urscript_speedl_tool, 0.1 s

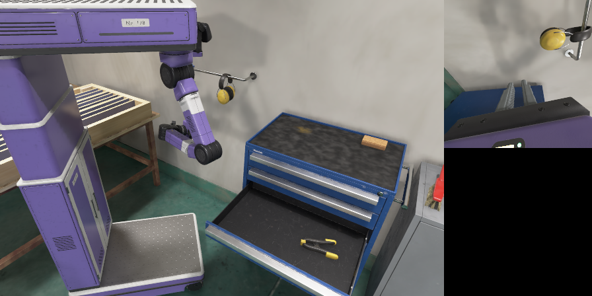R -95 778 1488, 78 22 58, 15 -98 16, 20. Camera 1015, 1 52 85, 100 -1 0

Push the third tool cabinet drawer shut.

speedl(in_tool([-0.141, -0.161, -0.100, 0.39, 0.18, -0.25]), a=5)
rq_move(210)
